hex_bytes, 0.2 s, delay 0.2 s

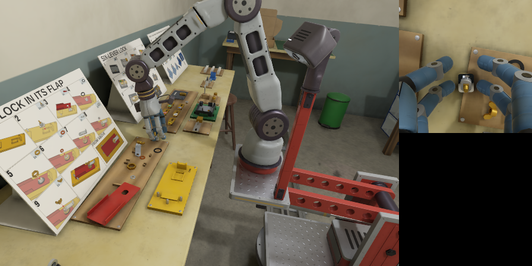R -112 504 865, 27 96 1, 1 0 -100, 30, tips 18 -23 146, 18 23 146, -18 23 146, -18 -23 146. Base. Camera 539, 4 49 87, 100 -8 0

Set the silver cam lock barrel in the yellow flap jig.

8008008007F080780AC4B8008158048007EF8008007EF800800810800800800800
